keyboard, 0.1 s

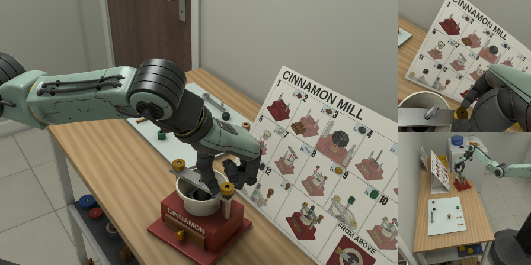R 47 518 608, 0 100 0, 94 0 35, 12, tips 22 36 149, 20 81 150, 8 54 85, -14 51 74. Base. Camera 668, 0 55 83, 100 0 0

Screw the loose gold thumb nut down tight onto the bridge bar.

> z2 thumb -6 1 0 index 5 -1 0
